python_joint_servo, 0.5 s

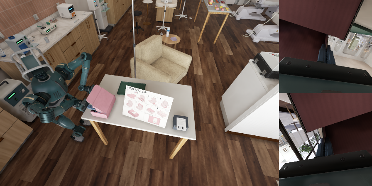R joints 114 22 -127 131 -164 97 132, 500 -100 970, 99 -7 -15, 8 99 9, 2. L joints 124 14 -137 131 -156 93 145, 497 103 968, 98 8 -15, -9 99 -9, 2. Torso joints 287. Base. Camera 1034 -628 1929, -14 63 -76, 98 21 0
right.servo_j([1.990, 0.390, -2.214, 2.282, -2.858, 1.696, 2.302])
right.gripper.move(0.002)
left.servo_j([2.171, 0.236, -2.384, 2.292, -2.725, 1.628, 2.536])
left.gripper.move(0.002)
torso.move(0.287)
base.move(0.000, 0.000, 0.000)

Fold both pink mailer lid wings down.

right.servo_j([1.991, 0.389, -2.213, 2.280, -2.858, 1.686, 2.292])
right.gripper.move(0.053)
left.servo_j([2.172, 0.230, -2.380, 2.285, -2.720, 1.623, 2.522])
left.gripper.move(0.000)
